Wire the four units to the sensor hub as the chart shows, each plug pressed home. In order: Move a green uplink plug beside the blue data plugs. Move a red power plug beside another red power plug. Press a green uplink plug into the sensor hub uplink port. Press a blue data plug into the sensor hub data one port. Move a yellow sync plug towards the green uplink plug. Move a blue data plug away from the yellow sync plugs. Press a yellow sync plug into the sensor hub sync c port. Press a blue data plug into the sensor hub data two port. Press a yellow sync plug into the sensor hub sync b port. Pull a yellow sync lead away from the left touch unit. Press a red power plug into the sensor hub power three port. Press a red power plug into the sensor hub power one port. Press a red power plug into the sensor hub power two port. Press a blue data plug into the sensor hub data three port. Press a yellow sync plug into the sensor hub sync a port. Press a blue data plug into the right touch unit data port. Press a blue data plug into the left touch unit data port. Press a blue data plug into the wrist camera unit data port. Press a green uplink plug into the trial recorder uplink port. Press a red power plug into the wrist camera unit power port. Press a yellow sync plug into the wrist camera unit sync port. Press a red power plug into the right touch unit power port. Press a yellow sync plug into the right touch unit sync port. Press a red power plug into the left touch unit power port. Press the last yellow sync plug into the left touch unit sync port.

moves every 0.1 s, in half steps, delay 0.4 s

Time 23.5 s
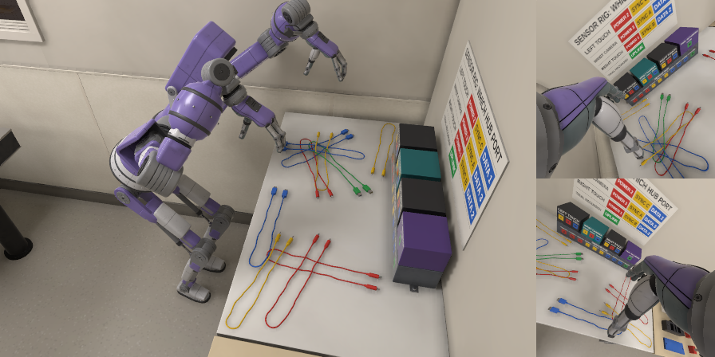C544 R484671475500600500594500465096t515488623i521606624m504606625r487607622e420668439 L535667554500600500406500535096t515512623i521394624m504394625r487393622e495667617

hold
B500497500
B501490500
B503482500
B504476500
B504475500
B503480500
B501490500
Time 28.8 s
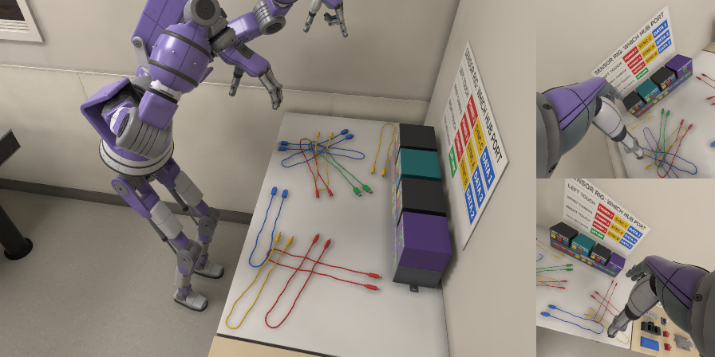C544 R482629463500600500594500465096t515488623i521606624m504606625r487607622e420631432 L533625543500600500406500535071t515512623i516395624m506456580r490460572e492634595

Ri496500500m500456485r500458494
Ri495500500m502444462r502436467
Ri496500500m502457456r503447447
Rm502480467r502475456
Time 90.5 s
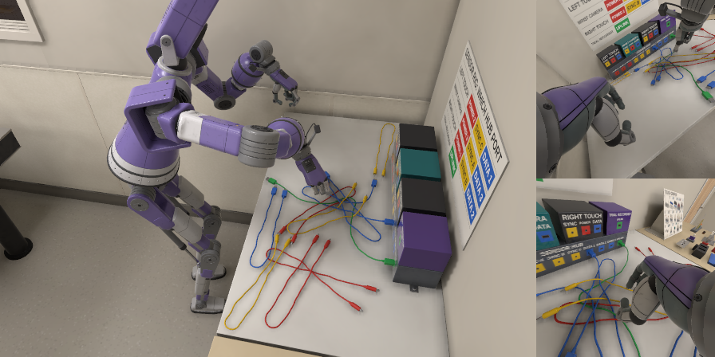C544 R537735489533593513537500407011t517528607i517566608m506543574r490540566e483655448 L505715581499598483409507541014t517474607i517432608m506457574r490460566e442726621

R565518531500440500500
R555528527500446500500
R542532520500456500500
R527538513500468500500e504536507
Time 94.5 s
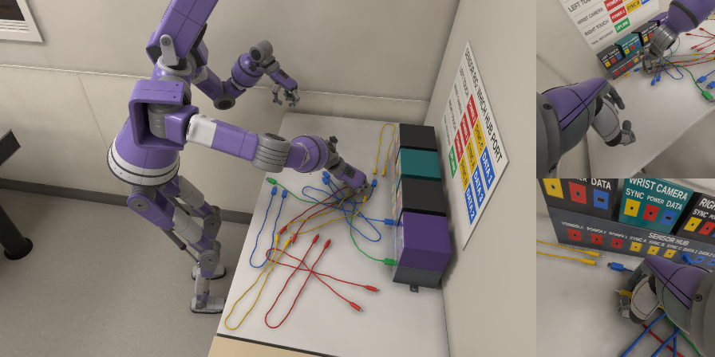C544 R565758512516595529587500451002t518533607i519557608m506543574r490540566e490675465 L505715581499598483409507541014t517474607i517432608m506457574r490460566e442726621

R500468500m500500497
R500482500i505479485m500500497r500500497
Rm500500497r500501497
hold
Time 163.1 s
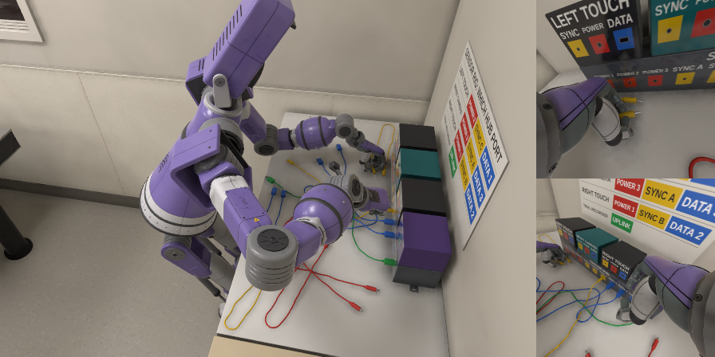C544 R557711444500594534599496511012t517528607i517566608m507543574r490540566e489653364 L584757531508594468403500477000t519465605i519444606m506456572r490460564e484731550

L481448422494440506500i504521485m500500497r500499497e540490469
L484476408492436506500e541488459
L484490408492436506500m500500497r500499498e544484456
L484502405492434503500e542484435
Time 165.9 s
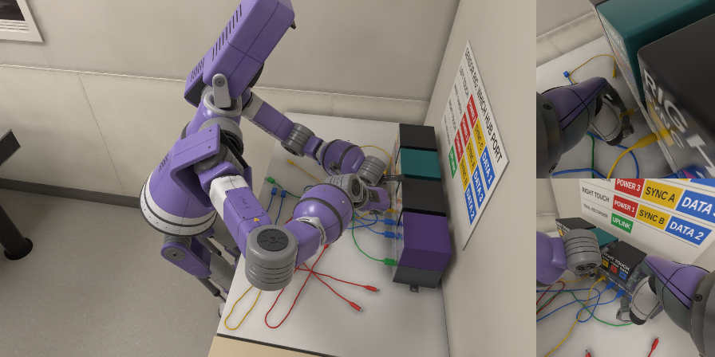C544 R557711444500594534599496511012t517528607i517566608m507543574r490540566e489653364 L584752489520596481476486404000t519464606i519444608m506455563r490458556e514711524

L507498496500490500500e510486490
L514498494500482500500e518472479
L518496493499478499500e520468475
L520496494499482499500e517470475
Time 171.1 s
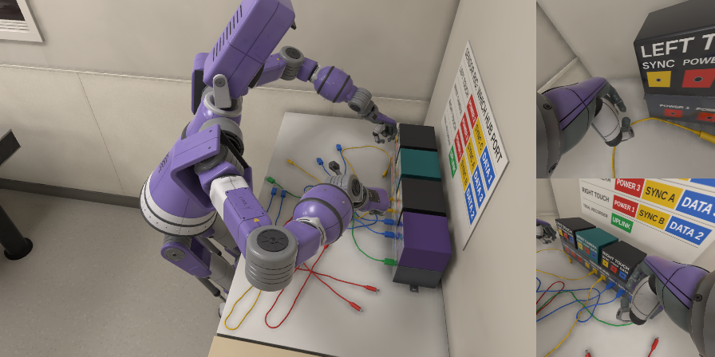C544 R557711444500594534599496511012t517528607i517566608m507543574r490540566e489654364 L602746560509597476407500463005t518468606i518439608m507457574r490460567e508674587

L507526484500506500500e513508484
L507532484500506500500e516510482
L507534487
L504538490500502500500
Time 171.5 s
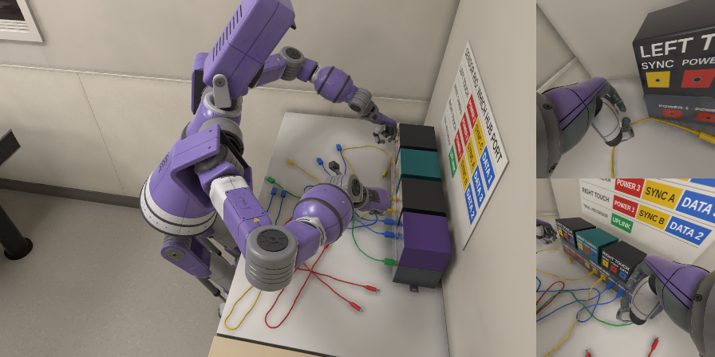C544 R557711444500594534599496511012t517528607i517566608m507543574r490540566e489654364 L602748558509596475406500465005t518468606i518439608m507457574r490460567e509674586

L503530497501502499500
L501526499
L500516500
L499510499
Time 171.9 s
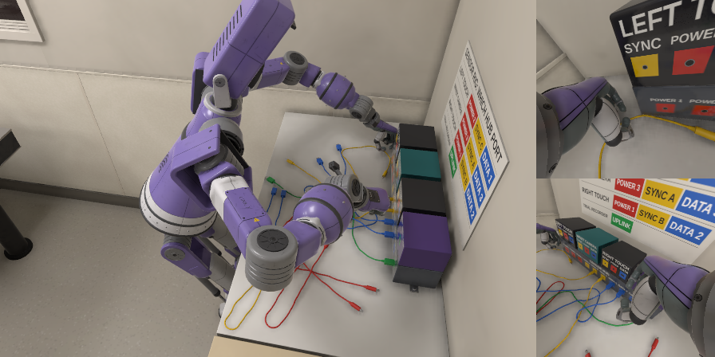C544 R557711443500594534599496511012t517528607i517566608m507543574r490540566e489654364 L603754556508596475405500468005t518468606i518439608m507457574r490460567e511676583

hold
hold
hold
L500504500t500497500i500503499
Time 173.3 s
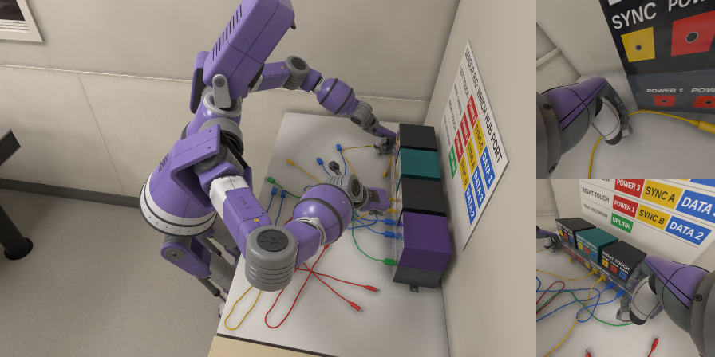C544 R557711443500594534599496511012t517528607i517566608m507543574r490540566e489654364 L604759555509597475405501468000t518462606i519448608m507457574r490460567e512680581

L479496521500496500500t501487492i502513491m500500497r500500497
L472498528499492501500t502482488i503517487
L463500537499492501500t502486492i503513491m500500497r500500497
L458498545500490500500t501488493i502511492m500500497r500500497
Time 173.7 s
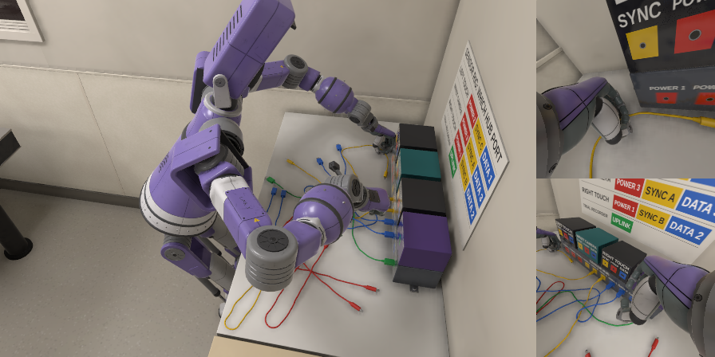C544 R557711444500594534599496511012t517528607i517566608m507543574r490540566e489654364 L602758558509597476405501468000t518462607i519449609m507457574r490460566e510679583

L453500550500488500500i502512492m500500497r500500497e456490538
L452500551500488500500m500500497r500500497e456488535
L452500551500488500500m500500497r500500497
L455500551500490500500m500500497
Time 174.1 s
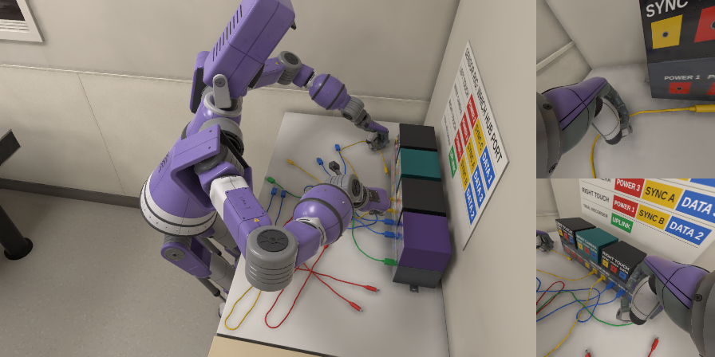C544 R557711443500594534599496511012t517528607i517566608m507543574r490540566e489654364 L596758564510596476407500463000t518462607i519449608m507457571r490460563e505679588

L455502554499490501500i502512491m500500497r500499497
L456500552499488501500m500500497
L456502552500488500500
L463502545500490500500m500499498r500499499
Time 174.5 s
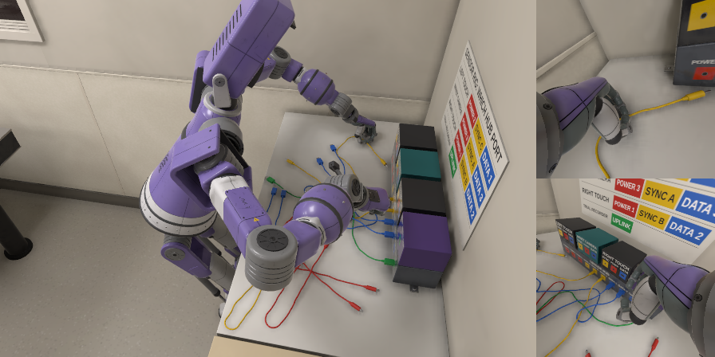C544 R557711444500594534599496511012t517528607i517566608m507543574r490540566e489653364 L585758576512597477411501455000t518462607i520449609m507457567r490460559e494677597

L470500538500492500500
L477500528500494500500r500499499
L483500520m500499499r500499499
L493500510500498500500
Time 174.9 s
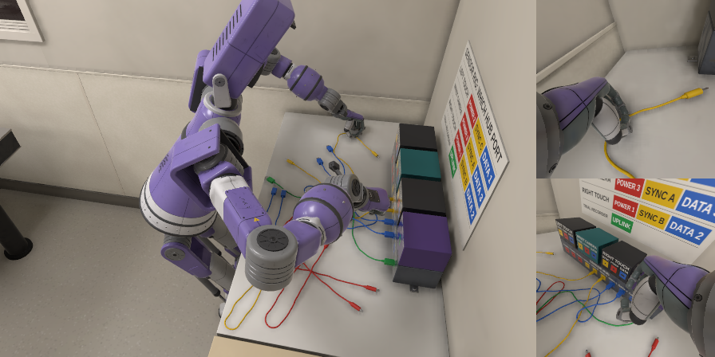C544 R557711444500594534599496511012t517528607i517566608m507543574r490540566e489653364 L577758585514596478414500448000t518462607i520449609m507456564r490459557e487676601

hold
hold
hold
L500502500t501489494i502509493m500500501r500500501
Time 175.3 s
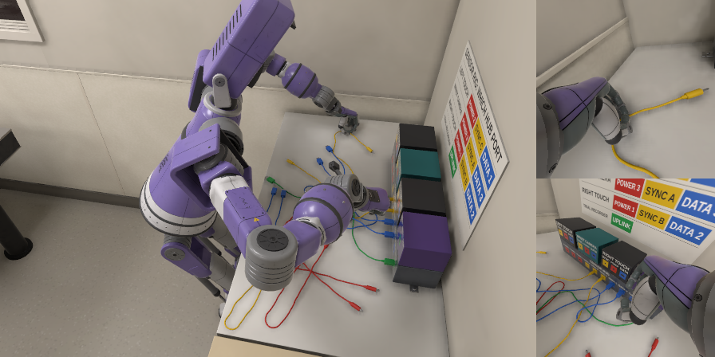C544 R557711444500594534599496511012t517528607i517566608m507543574r490540566e489653364 L573758591515596478416500445000t518462607i520449609m507455563r490457556e482675603

L500504500t500498497i500500496m500501505r500501504
Lt500508499i499488499m500502510r500503507
L500502500t500512501i498485499m500501506r500501506
Lt500513503i498485501r500501506
Lt500506501i499493501m499500504r500500504
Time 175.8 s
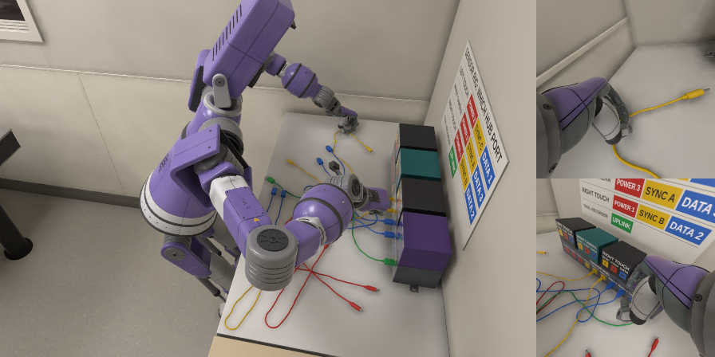C544 R557711444500594534599496511012t517528607i517566608m507543574r490540566e489653364 L573758591515596478417500445000t517462607i519449609m507455563r490457556e481675604

Lr500501503
L500500500t500500499
L500490500
L499478499
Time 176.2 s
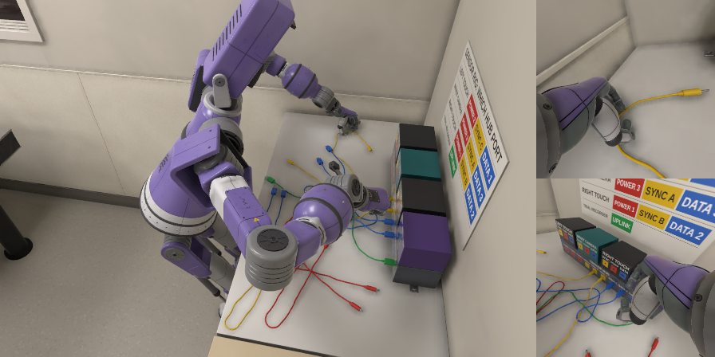C544 R557711444500594534599496511012t517528607i517566608m507543574r490540566e489653364 L573758591515596478417500445012t518473607i517434608m507456570r490459564e482675603

L492458494
L486444486
L482440470
L482446459e483476509
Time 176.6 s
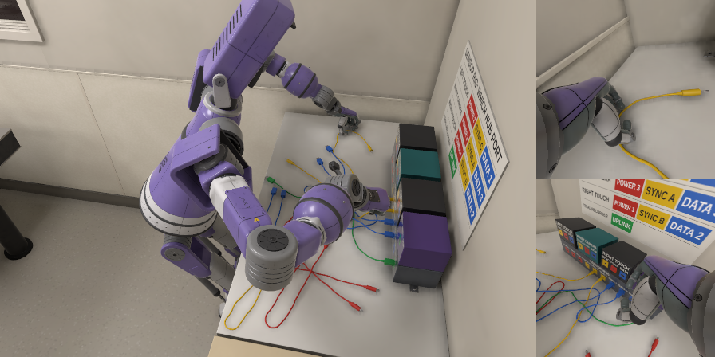C544 R557711444500594534599496511012t517528607i517566608m507543574r490540566e489653364 L573757591515596478417500445013t518473606i517433608m506457574r490460566e481675604

L487468470
hold
hold
hold
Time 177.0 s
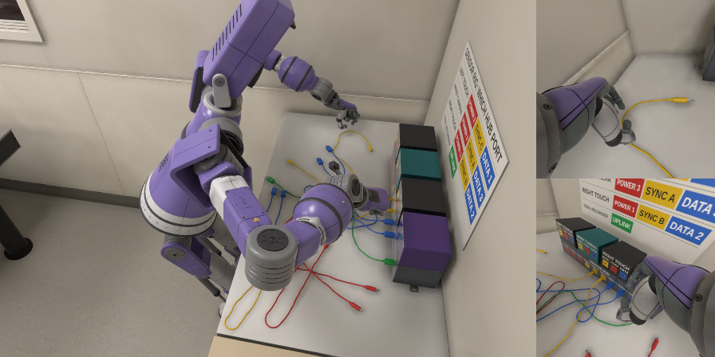C544 R557711444500594534599496511012t517528607i517566608m507543574r490540566e489653364 L570746587515596478417501445013t518473606i517433608m506457574r490460566e477671606

hold
L501488499
L501476499
L500464500
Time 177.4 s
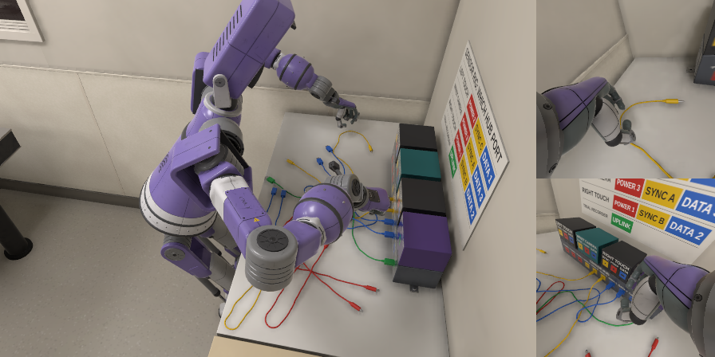C544 R557711444500594534599496511012t517528607i517566608m507543574r490540566e489654364 L569743584515596478417500445013t518473606i517433608m506457574r490460566e475669606

L500460500
L500472500
hold
hold
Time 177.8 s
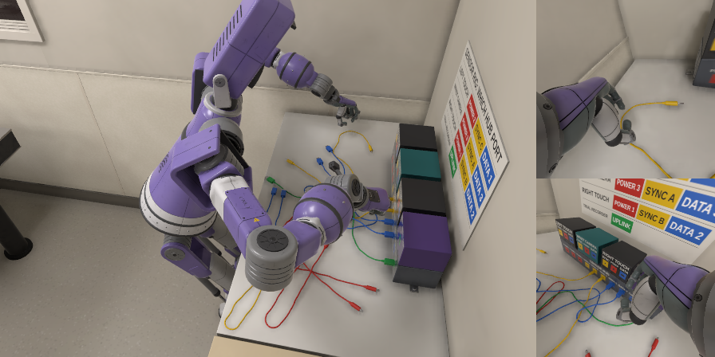C544 R557711444500594534599496511012t517528607i517566608m507543574r490540566e489654364 L569739584515596478417500445013t518473606i517433608m506457574r490460566e474668607

hold
B498500497
B494500487
B488500472
B481500457
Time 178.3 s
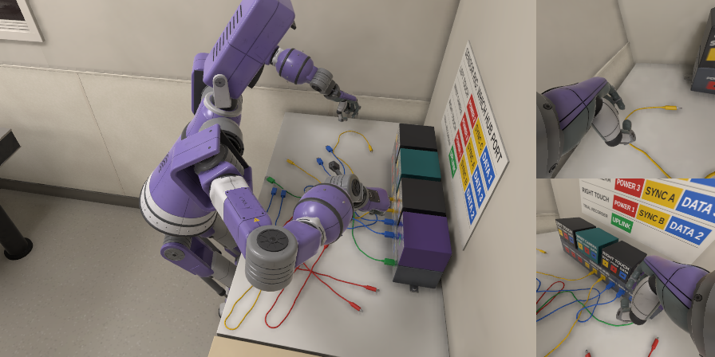C544 R557711444500594534599496511012t517528607i517566608m507543574r490540566e489654364 L569735584515596478417500445013t518473606i517433608m506457574r490460566e474667607

B475501444
B471501434
B469501429
B467501424
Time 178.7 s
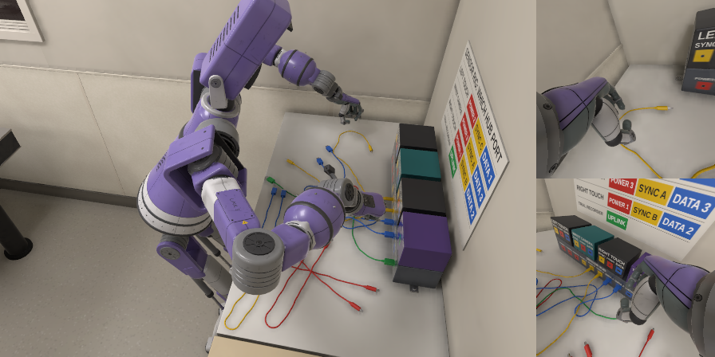C544 R552711438501594534600496506012t517528607i517566608m507543574r490540566e482654362 L571736577514596477414500449013t518473606i517433608m506457574r490460566e476667606

B466502423
B468502427
B471501434
B475500443
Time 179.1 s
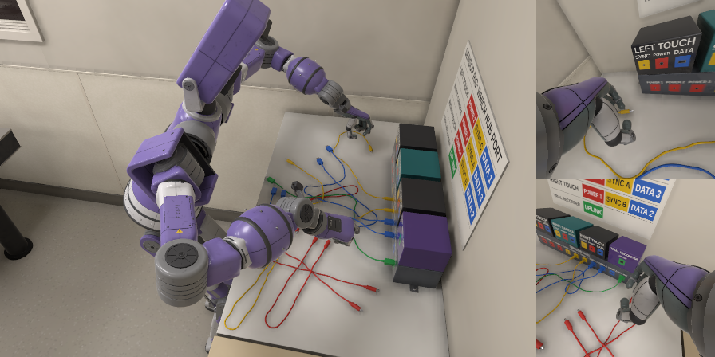C544 R525711415509594533599496484012t517528607i517566608m507543574r490540566e438654357 L575736547508596475405500469013t518473606i517433608m506457574r490460566e489667595

B481500456
B487500469
B494500485
hold
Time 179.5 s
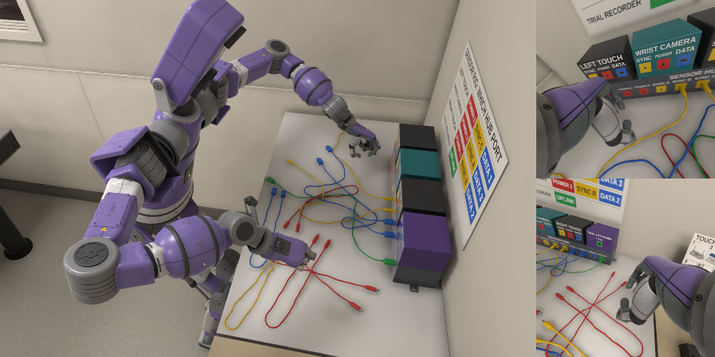C544 R500710402515594531594496467012t517528607i517566608m507543574r490540566e408654359 L573735523504596474401500487013t518473606i517433608m506457574r490460566e496667587

hold
L482500484500496500500t500499500i500501499 B500500500
L456500470497494500500t500496499i501504498m500500499r500500499
L431500453497492500500t500498500i500502500m501500500r500500501
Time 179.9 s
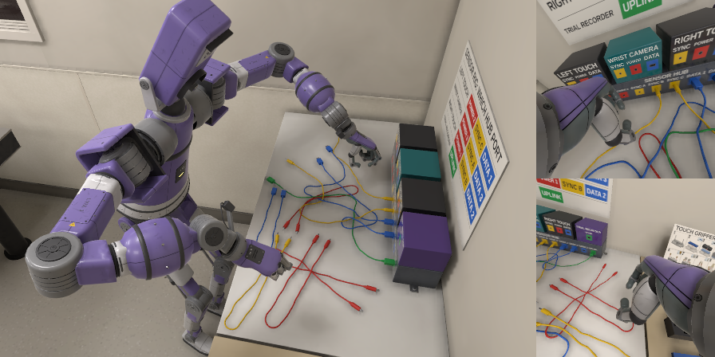C544 R489710398517594530592496460012t517528607i517566608m507543574r490540566e390654363 L570735513502596474400500494013t518473606i517433608m506457574r490460566e500667581

L414500442497490500500t500496499i500504499m500500499r500500499
L404502432497490500500t501492497i501507497m500500497r500500497
L404502432497490500500t500501500i500499500m500500501r500499500
L404500432499490501500i500498501r500500501e534514460
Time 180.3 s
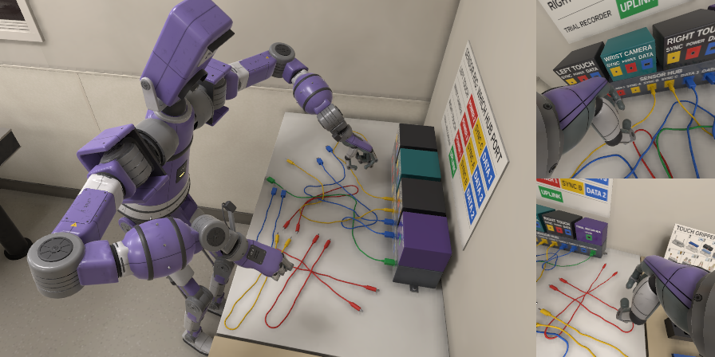C544 R490711398517594530592496460012t517528607i517566608m507543574r490540566e391654363 L565735509503596473400500491010t518471606i518435607m506457574r490460565e500667581

L399500431499490501500i499496502m500500502e542518446
L399502431497490500500e547524431
L398508429497490500500
L402510431497490500500
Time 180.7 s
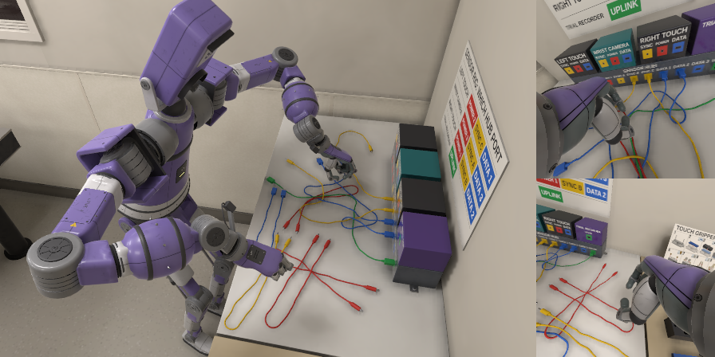C544 R490711398517594530592496460012t517528607i517566608m507543574r490540566e391654363 L546736496505596471401501484005t518467605i518438606m506457573r490460564e502670578

L407518435499490501500
L421528446499492501500e525554398
L439538459500494500500e513550417
L465540476500496500500e500538449
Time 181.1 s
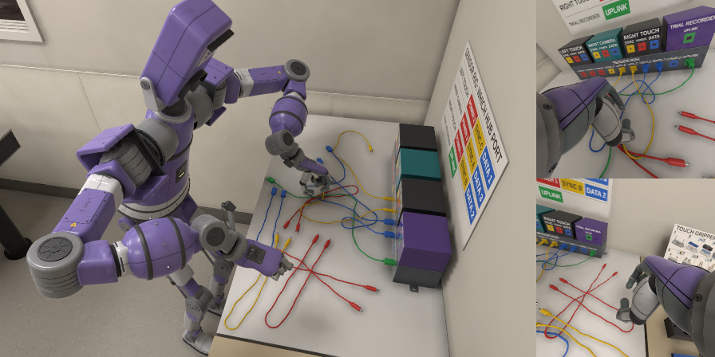C544 R490711398517594530592496460012t517528607i517566608m507543574r490540566e391653363 L525736481508595470403501476010t518471606i518435607m506457574r490460566e511675565

L482536487
L494520497500498500500
L500508500
hold
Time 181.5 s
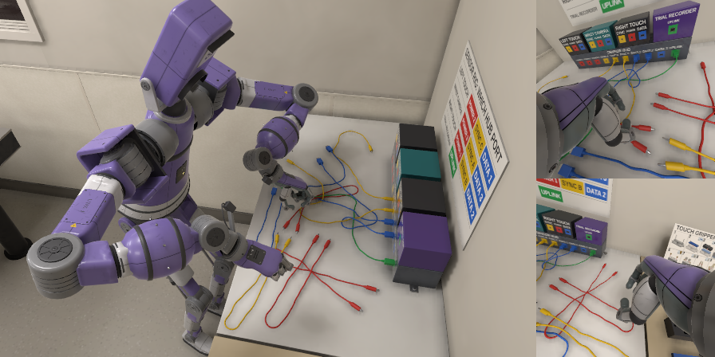C544 R490711398517594530592496460012t517528607i517566608m507543574r490540566e391654363 L509743471510595469404500470010t518471606i518435607m506457574r490460566e516689542

hold
L501506493
L504514487499502501500
L506524480
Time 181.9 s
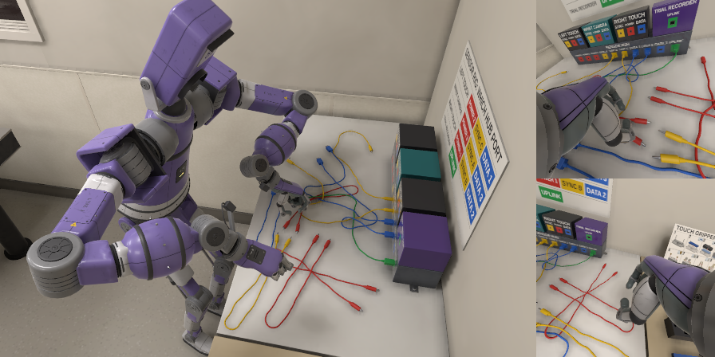C544 R490711398517594530592496460012t517528607i517566608m507543574r490540566e391653363 L508746470510595469405500469010t518471606i518435607m506457574r490460566e516690541

L507530479500502500500
L506536483
L504538487500502500500e497512489
L501532493e499508493
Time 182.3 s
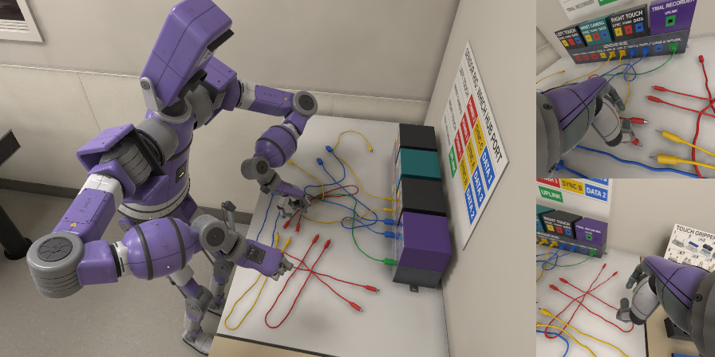C544 R490711398517594530592496460012t517528607i517566608m507543574r490540566e391653363 L509748469509595469405500470010t518471606i518435607m506457574r490460566e516691540

L500524497
L500516500
L500510500
L500506500
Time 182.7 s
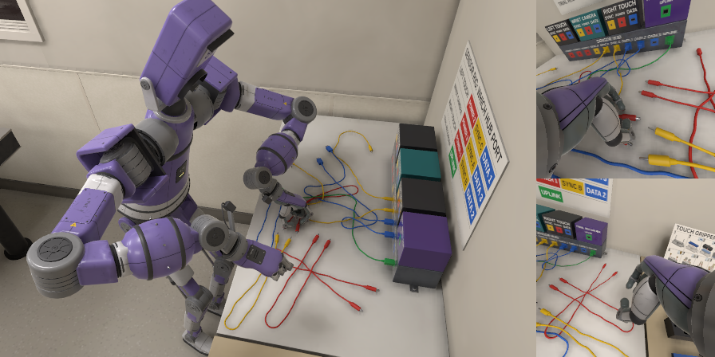C544 R490711398517594530592496460012t517528607i517566608m507543574r490540566e391654363 L510756465509595469404500471010t518471606i518435607m506457574r490460566e515694537

hold
Lt499500501
Lt498500501
hold
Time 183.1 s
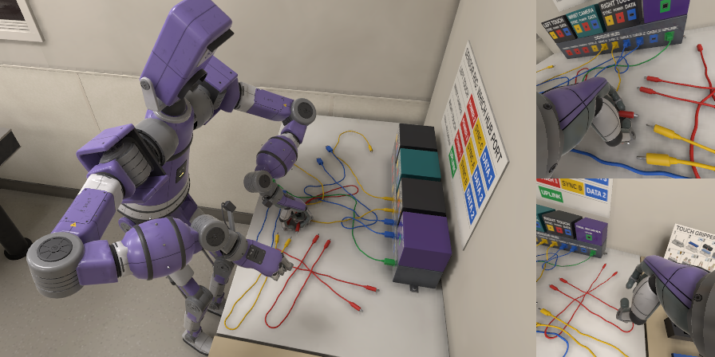C544 R490711398517594530592496460012t517528607i517566608m507543574r490540566e391653363 L510758465509595469404500471010t518471606i518435607m506457574r490460566e514695537

L501502501500502500500t499495500i501505500
L504502501499504499500
L506500503499504499500
Li500505500
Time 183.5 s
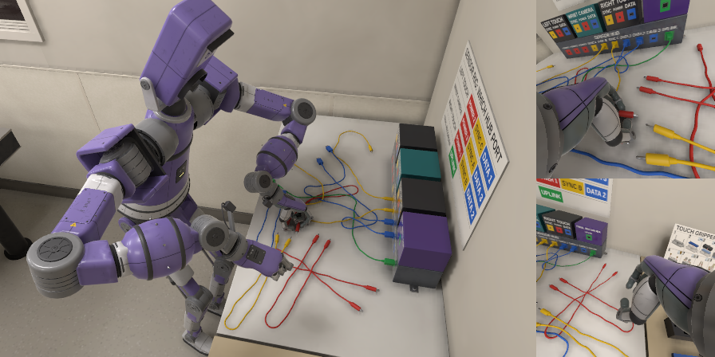C544 R490711398517594530592496460012t517528607i517566608m507543574r490540566e391654363 L510758465509595469404499471010t518471607i518435607m506457574r490460566e514695537

Li500505500
Lt500499498i500503498
L500494500t501490493i502511493m500499498r500500498
L500486500t502481488i504517487m500500497r500500497
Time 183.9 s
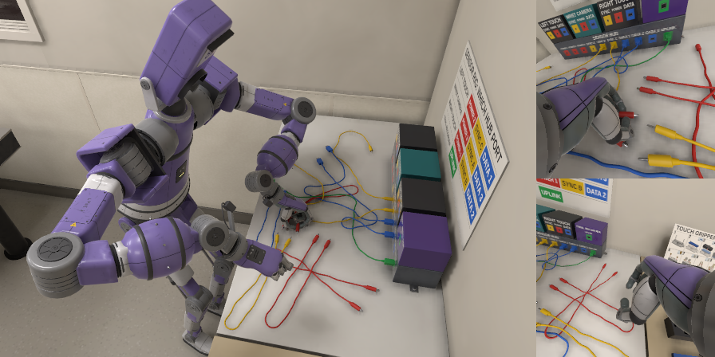C544 R490711398517594530592496460012t517528607i517566608m507543574r490540566e391654363 L511758465508594468404500473004t518467607i518439608m506457574r490460566e514695538

L503466500t503479487i504518487m500500497
L503440503500496500500t503479488i504519489m500500497r500500497e511472500
L518420513499486501500t503479488m500500497r500500497e514460508
L540414531499474504500t502481489i504517490m500500497e511454528
